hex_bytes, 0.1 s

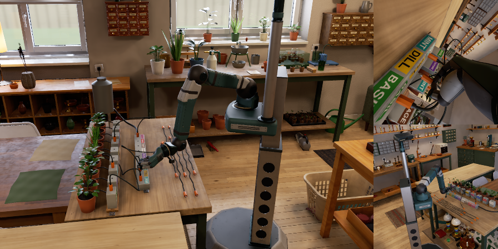R -238 822 1433, -96 27 9, -10 -2 -100, 0, tips 18 34 107, 19 50 108, 7 45 62. Base. Camera 909, 0 39 92, 100 -1 0

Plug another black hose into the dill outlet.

81280F80C7FB7F380FFFF800800800800800800800800800800800800
